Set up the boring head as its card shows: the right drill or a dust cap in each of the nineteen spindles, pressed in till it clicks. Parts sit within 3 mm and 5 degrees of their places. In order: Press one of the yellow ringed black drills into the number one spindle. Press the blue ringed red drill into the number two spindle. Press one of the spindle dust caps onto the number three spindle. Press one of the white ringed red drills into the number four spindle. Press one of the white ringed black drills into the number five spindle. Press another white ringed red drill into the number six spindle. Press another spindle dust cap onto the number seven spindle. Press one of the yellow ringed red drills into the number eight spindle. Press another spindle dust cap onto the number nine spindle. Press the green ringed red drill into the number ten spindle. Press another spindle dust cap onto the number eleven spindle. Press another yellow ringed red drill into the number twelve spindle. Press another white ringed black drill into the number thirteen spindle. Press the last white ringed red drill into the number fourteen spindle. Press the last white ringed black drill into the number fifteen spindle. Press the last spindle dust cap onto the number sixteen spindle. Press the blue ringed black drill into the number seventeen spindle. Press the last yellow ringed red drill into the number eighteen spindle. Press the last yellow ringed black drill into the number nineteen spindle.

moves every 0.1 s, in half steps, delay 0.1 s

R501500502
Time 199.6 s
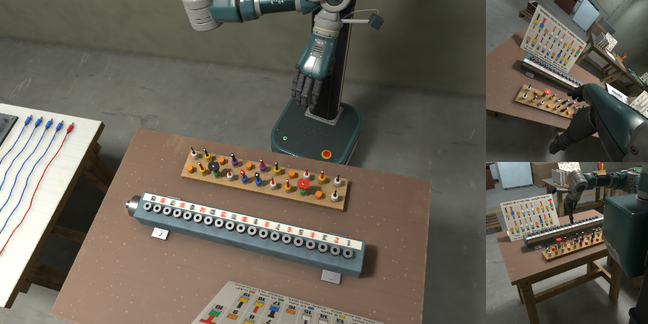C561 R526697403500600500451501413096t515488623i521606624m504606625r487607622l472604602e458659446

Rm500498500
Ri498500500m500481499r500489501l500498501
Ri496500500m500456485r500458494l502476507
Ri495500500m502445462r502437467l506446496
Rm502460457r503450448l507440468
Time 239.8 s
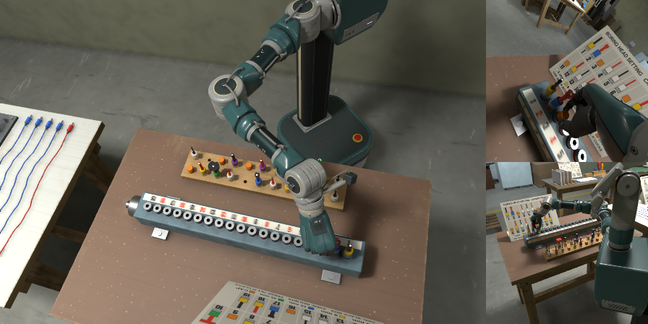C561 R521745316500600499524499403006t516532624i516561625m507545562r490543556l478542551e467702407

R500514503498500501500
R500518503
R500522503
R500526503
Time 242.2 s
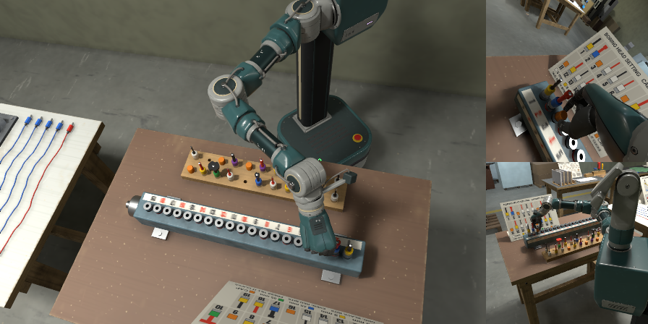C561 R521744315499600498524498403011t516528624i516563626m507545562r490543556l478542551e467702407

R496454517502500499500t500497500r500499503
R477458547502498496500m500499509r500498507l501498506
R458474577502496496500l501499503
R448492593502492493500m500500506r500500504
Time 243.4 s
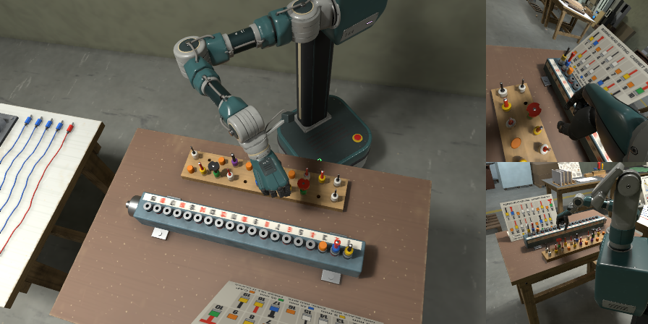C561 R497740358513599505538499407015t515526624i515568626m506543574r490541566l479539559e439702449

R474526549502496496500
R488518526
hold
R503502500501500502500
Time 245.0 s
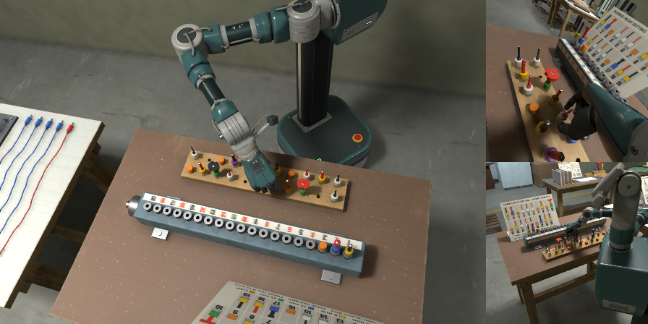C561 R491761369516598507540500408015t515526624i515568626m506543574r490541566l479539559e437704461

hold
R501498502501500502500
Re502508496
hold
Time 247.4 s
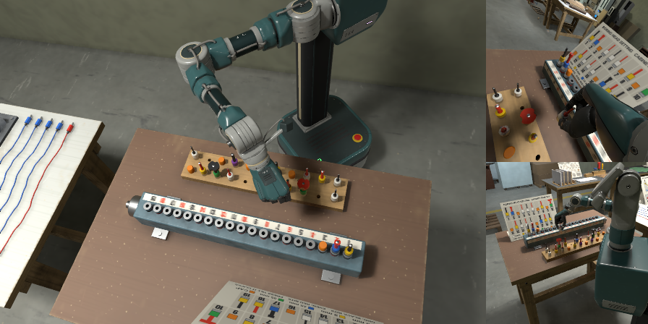C561 R500740348516598507537501407006t515531624i516560625m506544564r490542556l478541551e442703441

R543480407498506501500
R543482407498506501500
R541486411e561492420
R533496429497504500500e551492440
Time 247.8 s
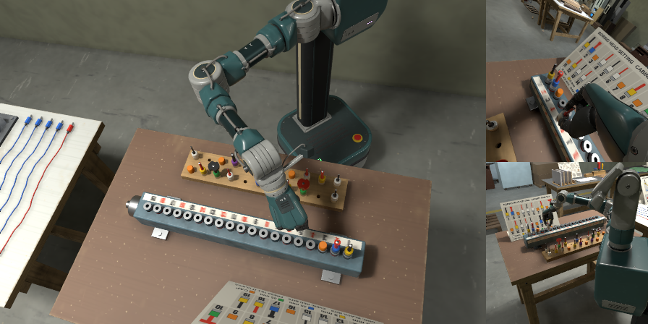C561 R510736328517598507534501406006t515531624i516560625m506545563r490542556l478542551e453702422

R523502448e538494461
R510504475
hold
R500498503
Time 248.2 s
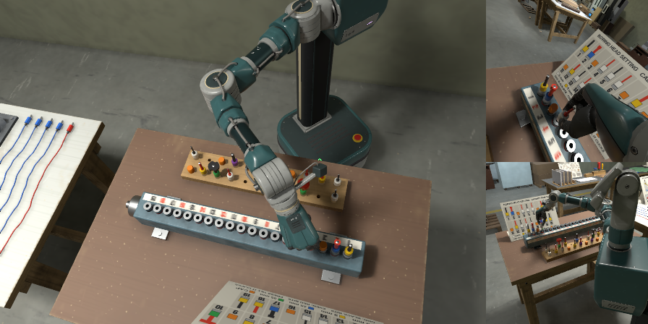C561 R514737318517598506533500405006t515531624i516560625m506545563r490542556l478542551e462701412

hold
hold
R501500502
R501502502
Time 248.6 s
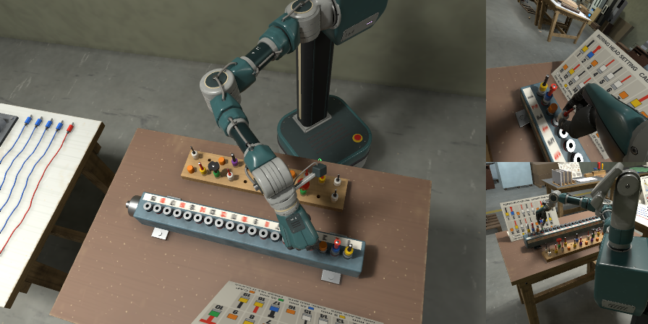C561 R514737318517598505533499405006t515531624i516560625m506545563r490542556l478542551e462701412

R501504502
R501504502
R500506503
R500508503
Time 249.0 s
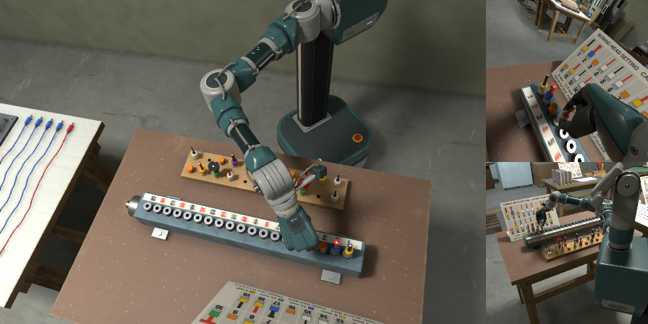C561 R514739318517598505533499405006t515531624i516560625m506545563r490542556l478542551e462701412

R500510503
R500510503
R500508503
R503508503
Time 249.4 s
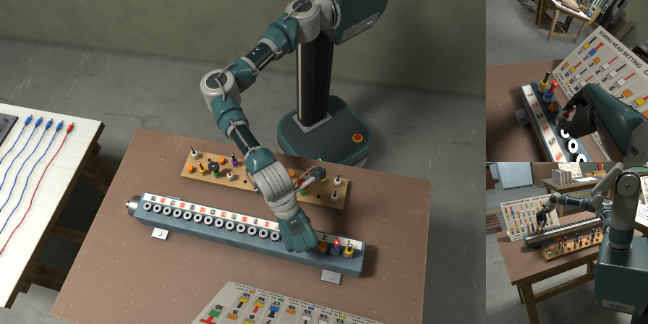C561 R514741317517598505533499405006t515531624i516560625m506545563r490542556l478542551e461702412

R503508503
R500510503
R500510503
R500514503
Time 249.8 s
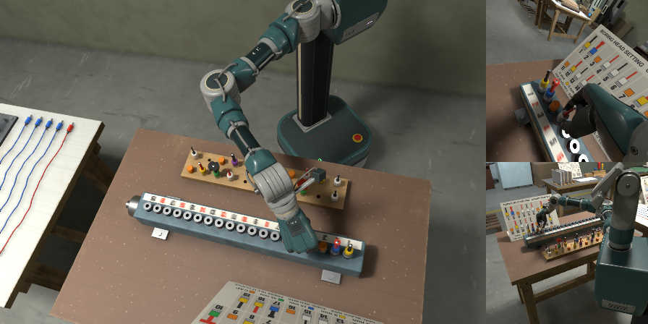C561 R514742317517598505532499405006t515532624i516560625m506545563r490542556l478542551e461702412

R501518502
R501522502
R500526503
R500530503
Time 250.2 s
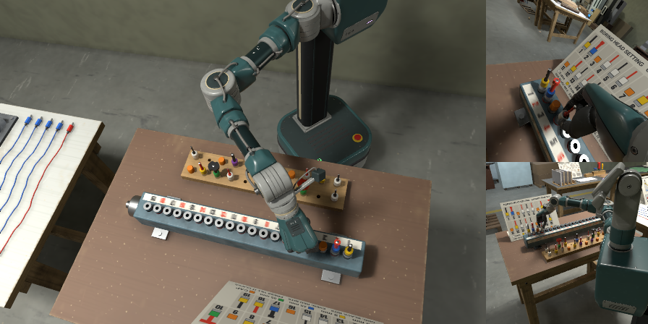C561 R514743318518598504532498405006t515532624i516560625m506545563r490542556l478542551e461702412

R502500499500500500500
R501500502501500502500
hold
hold
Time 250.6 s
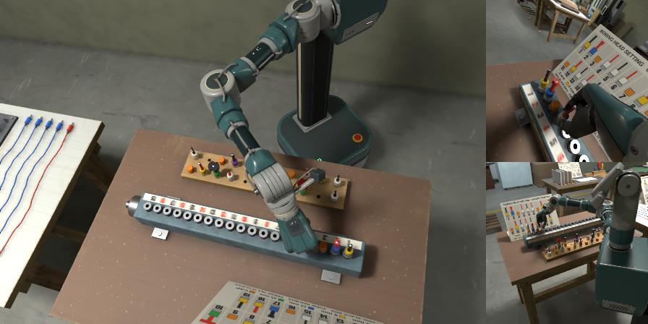C561 R514743317517598504532498405006t515531624i516559625m506545563r490542556l478542551e461702412

R501502502
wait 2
R503498503501500502500
R501492504
R501490504
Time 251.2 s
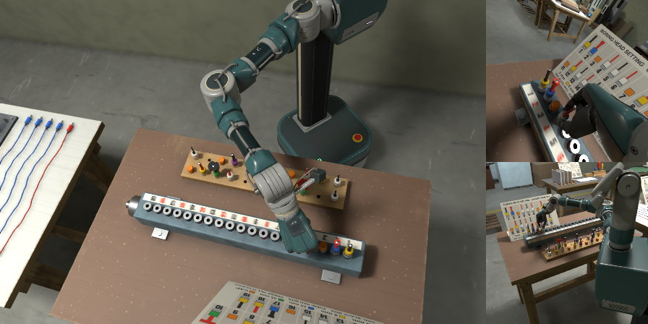C561 R514743317517598505532499405006t515531624i516559625m506545563r490542556l478542551e461702412

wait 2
R503492503t502521493i503481492
Rt501506498i501494498
Rt500499500i500501500
Rt500499500i500501500
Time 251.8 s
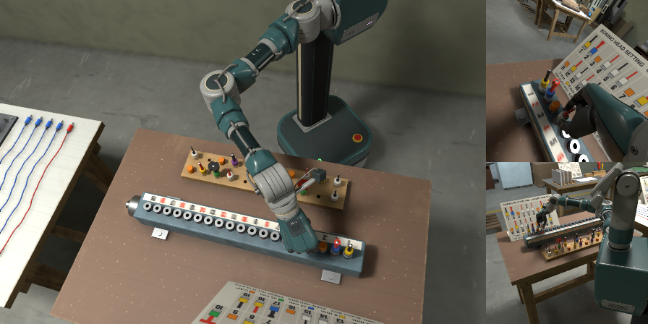C561 R514742317517598505532499405007t515530624i516560625m506545563r490542556l478542551e461702412

R500492503t500499500i500502500
R500490503t501498500i500502500
R500472503t501495500i500506500m500500502r500499502l500499501
R504452507t500496500m500498504r500499504l500499503
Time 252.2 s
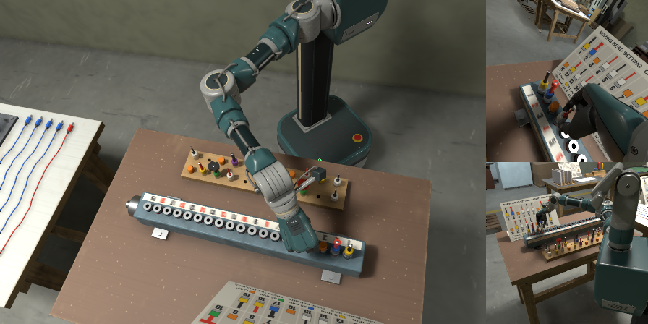C561 R514741317517598505532499405011t515528624i516562626m506545563r490542556l478542551e461702412

R515446529t500499500m500497505l501498506
R530454556m500500505r500499506
R540482576m500500504l500500502
R547510587m500500504r500499505l500500502
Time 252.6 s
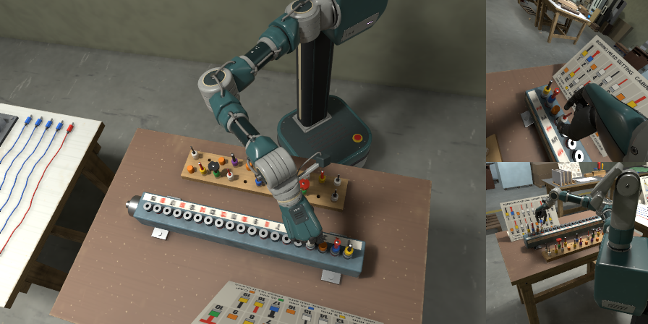C561 R517731323517598505532499405015t515525625i516568626m506543568r490541561l479540556e460701414

R549528590m500499503r500500502l500499502
R551534588m500500502r500500502l501499503
R551538588m500501502
R548540585
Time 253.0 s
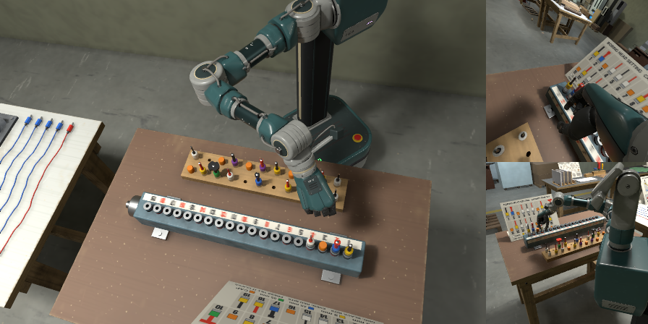C561 R527735342517599505532499405015t515525625i516568626m506542572r490540565l479539558e453702421

R537540566
R524536546
R513522524
R505506509
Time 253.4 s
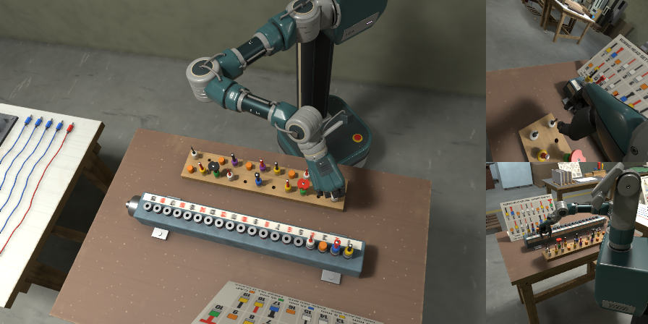C561 R534744356517598505532499405016t515525625i516568626m506543574r491540566l479539559e451703425

hold
hold
R501516502501500502500
R501538502
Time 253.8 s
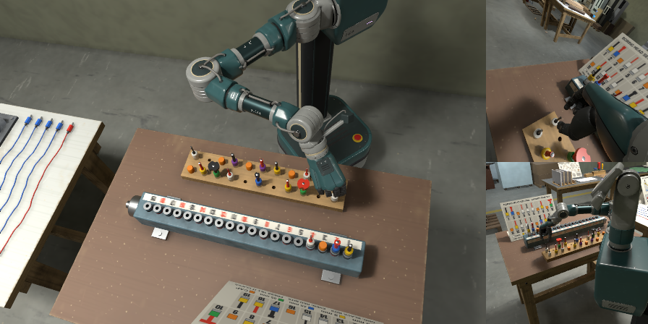C561 R535746357516598506532500405016t515525625i516568626m506543574r491540566l479539559e451703425

R501558502
R500566503
R500556503
R501540504
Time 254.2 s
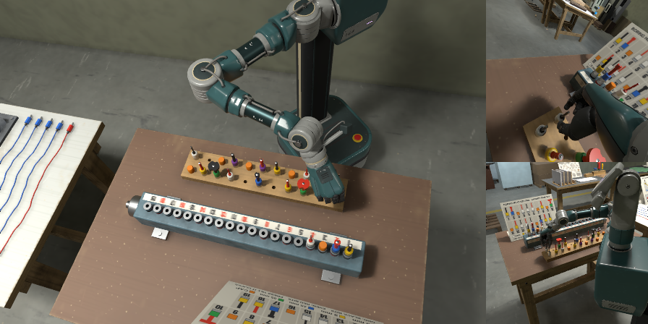C561 R535758357516598506532501405016t515525625i516568626m506543574r491540566l479539559e451704425

R503520503
hold
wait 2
R500500503t500506500i500494500
R498502501
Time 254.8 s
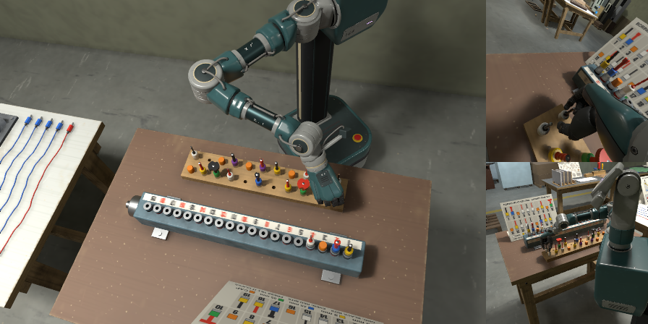C561 R535762357516598506532501405016t515525625i516568626m506543574r491540566l479539559e451704425

Rt500505500i500494500
Rt499505500i500493500
R503500503t500505498i501493498
Rt501515495i502483494m500500498r500500498l500501498
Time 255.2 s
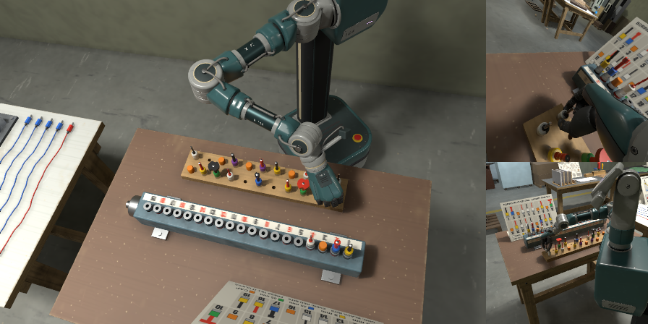C561 R535762356516598506532500405008t515530625i515563626m506543574r491540566l479539559e451704425

Rt503525490i505475488m500500497r500500497l500500497
R500498503t503528489i505474488m500500497
R500494503t503529489i505473488m500500497r500500497l501500498
R500484503m500500497r499500497l501501498
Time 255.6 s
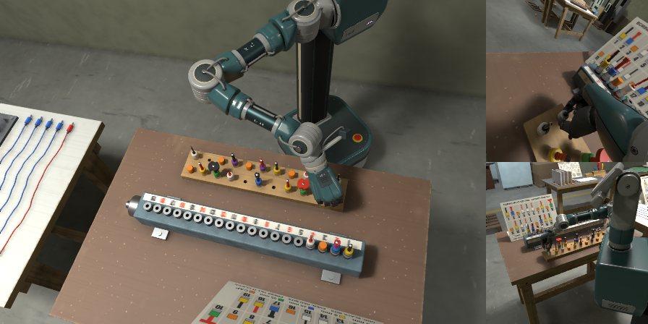C561 R535762356516598506532501405005t515531624i516560625m506544570r491540563l479539556e451704425

R503462503m500500497l501501498
R498438501m500500497r500500497l500500498
R477420498
R451414492m500500497r500501497l500500498
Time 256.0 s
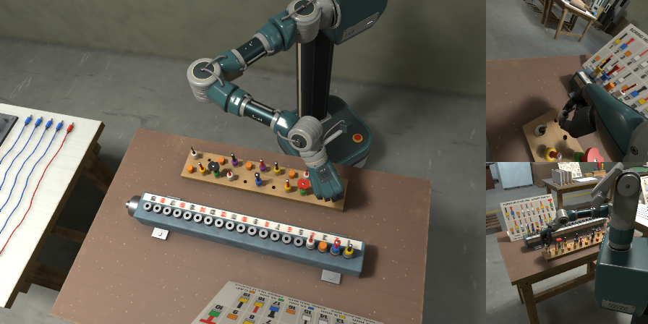C561 R533751356516599506532500405005t515532624i517561626m506544567r490540559l479540554e450703426

R426426488
R409444484500498500500t504528488m500500497r500501498l500501498
R404458475e482504534
R407466464e489506518
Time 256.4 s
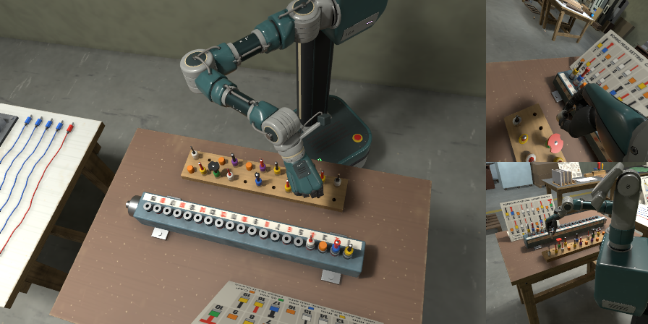C561 R517739352516599506533500406005t515532624i517561626m506544564r490541557l479540552e446702433

R428474438t505527489i504472487m500501499r499501499l500501499
R452482415
R484494400e542494429
R507500398e552490420
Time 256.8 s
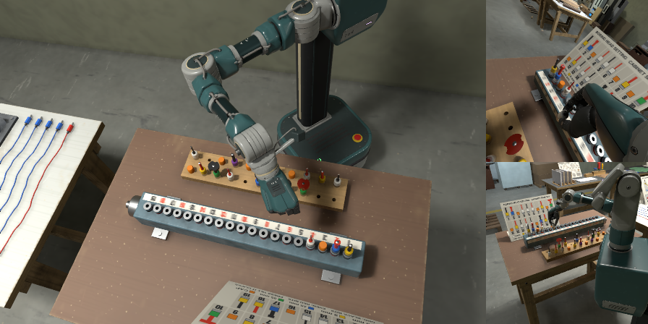C561 R503734337517598506533500406005t515532624i516561626m506545563r490542556l478541551e447703430

R516508415
R514516440
R508512472
R503502495
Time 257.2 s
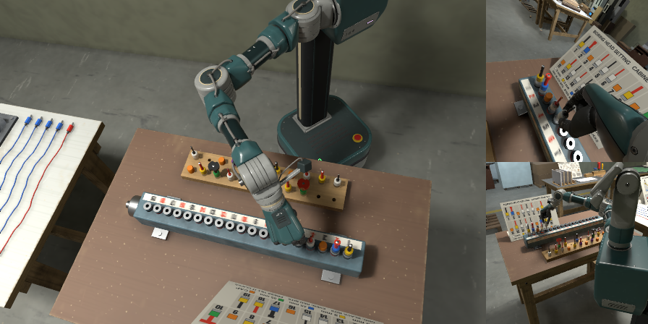C561 R506737320516598506533501406005t515532624i516561626m506545563r490542556l478541551e458702416

hold
R503498503
hold
hold
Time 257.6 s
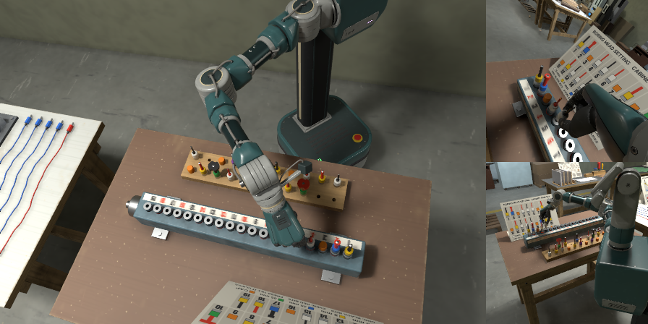C561 R506737320516599506533500406005t515532624i516561626m506545563r490542556l478541551e458702416

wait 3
R501500502
R498502501
R498502501
R500502503
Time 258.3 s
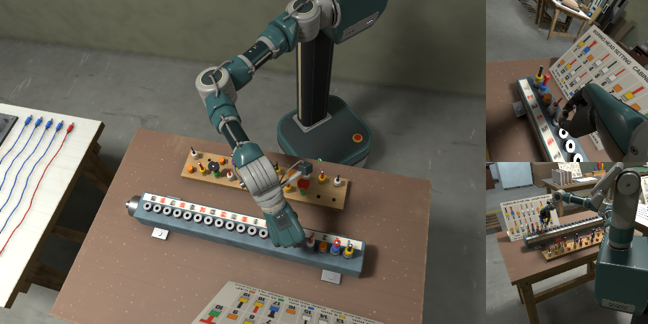C561 R506737320516599506533500406005t515532624i516561626m506545563r490542556l478541551e458702415

R500504503
R500508503
R500510503
R501510504
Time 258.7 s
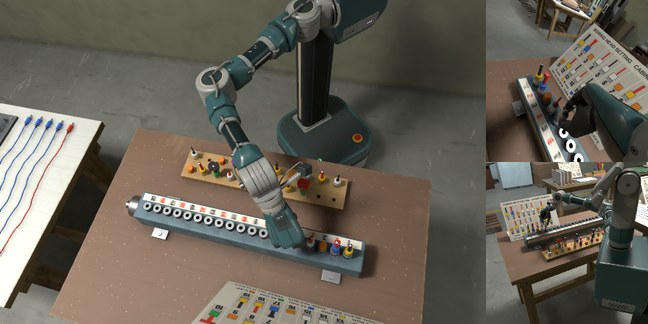C561 R506739320516599506533500406005t515532624i516561626m506545563r490542556l478541551e458702415

R501508504
R501508502
R501508502
R503510503
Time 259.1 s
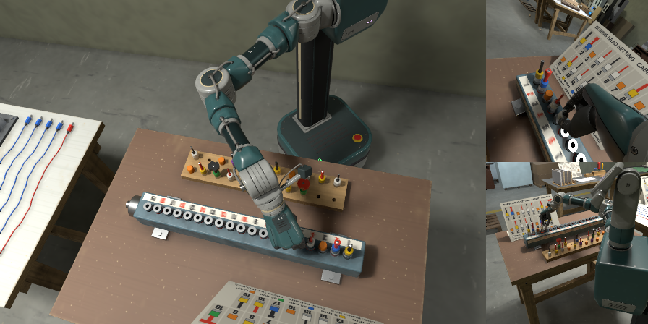C561 R506741320516599506533500406005t515532624i516561626m506545563r490542556l478541551e458703416

R501510504
R500512503
R501516502
R501520502
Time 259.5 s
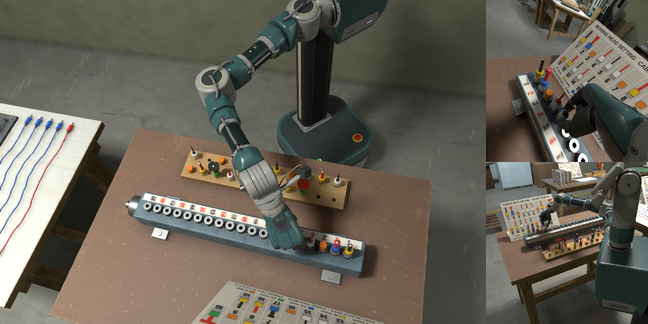C561 R506742320517598505533499406005t516532624i516561626m506545563r490542556l478541551e458703416

R500524503
R500530503
R501532502
R501500502501500502500t502528489r500501499
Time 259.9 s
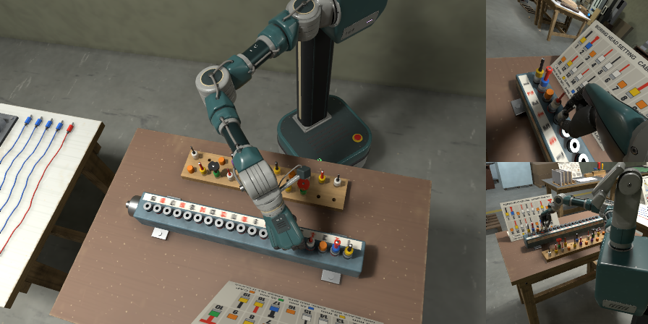C561 R506743320517598504533498406006t516532624i517560625m506545563r490542556l478541551e458703416

R501498502
hold
hold
hold
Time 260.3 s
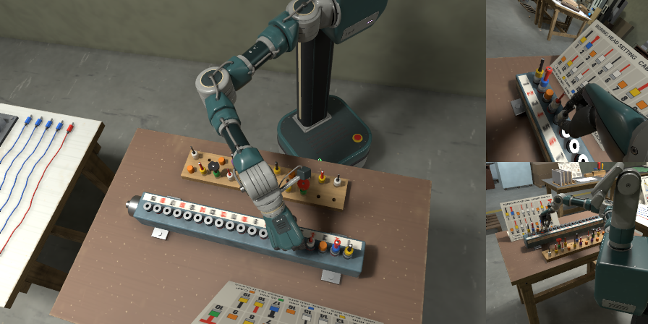C561 R506743320517598505533499406006t515531624i517559625m506545563r490543556l478541551e458703416

hold
R501494504501500502500
R501488504
hold
hold
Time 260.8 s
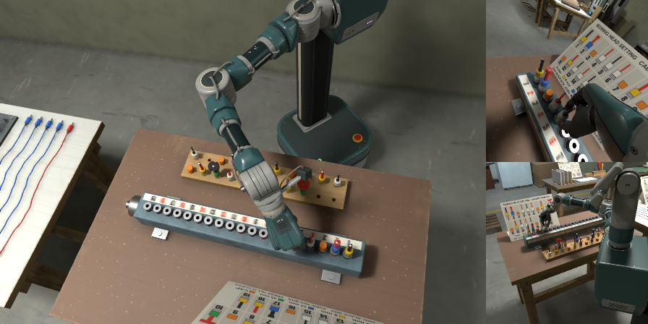C561 R506743320516599506533500406006t515531624i516559625m506545563r490543556l478541551e458703416

hold
Rt502515495i502486495
R501492504t500499500i500499500
Ri500501500
Rt500498500i500501500
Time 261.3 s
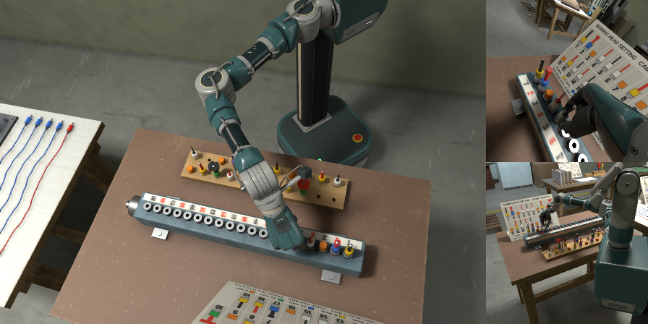C561 R506742320516599505533500406007t515530624i516561626m506545563r490543556l478541551e458703416

R500496503t500498500i500501499
R501492502t500497500i500501499
R501470502t500496500i499505500m500499504r500499504l500499503
R501442504m500499506r500499503
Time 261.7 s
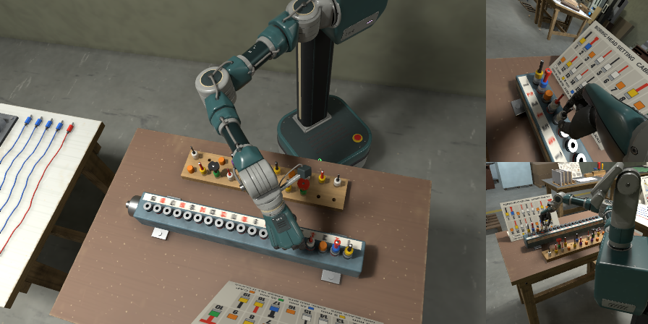C561 R506740320516599506533500406012t514527625i516563625m506545563r490543556l478541551e458703416

R498414510m500500506r500498507l501498506
R490406519t501500500m500500503r500499504l501499503
R466438546498498504500m500500502
R444482576m500500502r500500502l500500502
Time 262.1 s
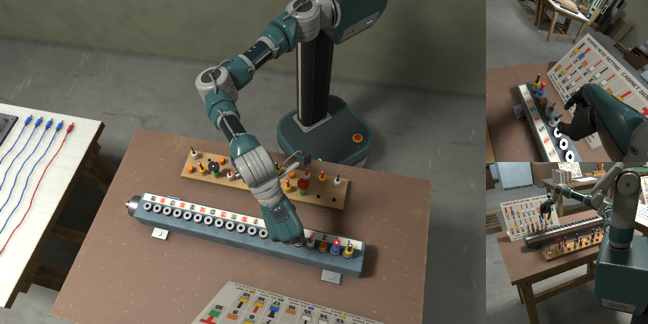C561 R505725321516599505533500406016t515525624i515568626m507544569r490541562l479539556e459701415

R432512589497496505500m500500502l500500503
R434524589498496507500m500500502r500500502l500500502
R437530587499496508500m500500502r500500502l500500502
R437532587498496507500m500500502l501500501e457504596
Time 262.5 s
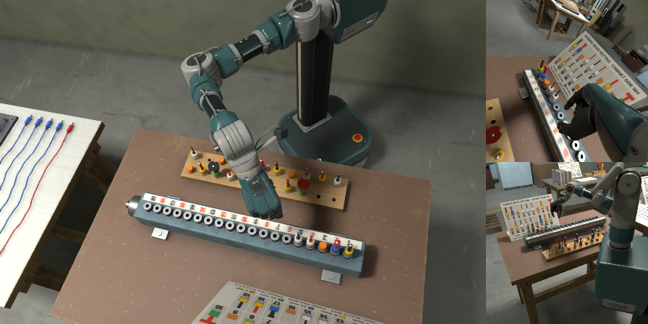C561 R489726340511599503535499406016t515525625i515568626m507543571r490541564l478539559e444700437

R436530588498496507500m500500502e462510600
R434530589498496507500m500500502
R436532588498494507500
R436534588498496507500
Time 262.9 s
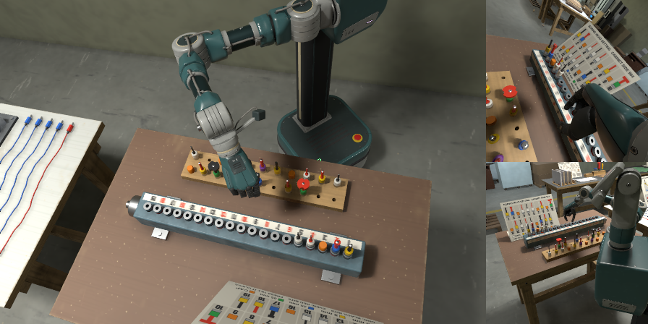C561 R477732355506600501537499407015t515525625i515568626m507543573r490541566l479539559e438702453

R436534585498496507500
R439536582500496506500
R453538565
R469536543500500503500
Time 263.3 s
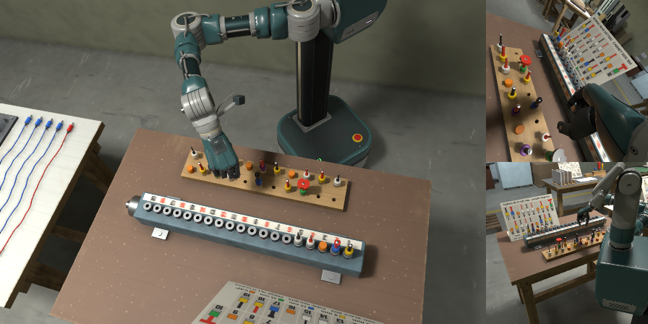C561 R462740373501600500540499409015t515525625i515568626m507543574r490541566l479539559e436702475

R484524522e503518521
hold
hold
hold
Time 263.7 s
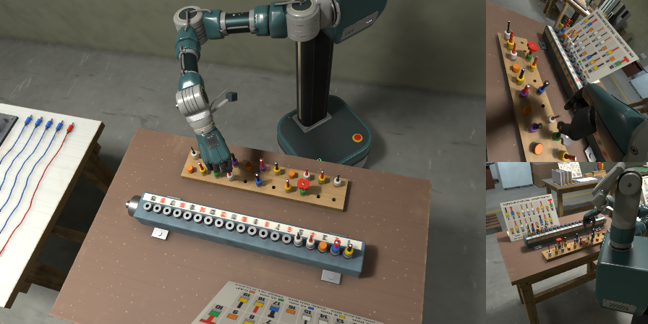C561 R457745379500600499540499409015t515525625i515568626m507543574r490541566l479539559e437705482

hold
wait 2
R502498499
hold
hold
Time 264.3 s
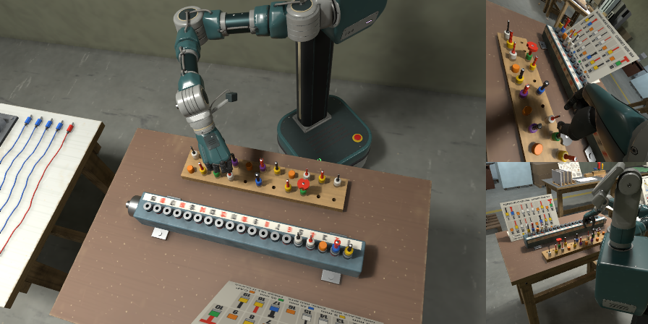C561 R457745379500600500540500409015t515525625i515568626m507543574r490541566l479539559e437705481

hold
R504518499
R507538499
R507556499502498499500
R503566500
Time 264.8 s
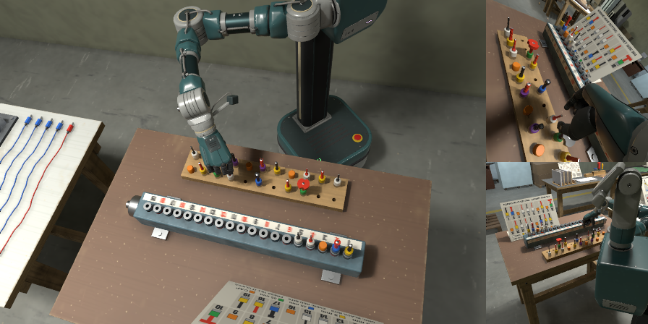C561 R458749379500600500540500409015t515525625i515568626m507543574r490541566l479539559e437705481

R503558500500500500500
R503540500
R503520500
R501506502
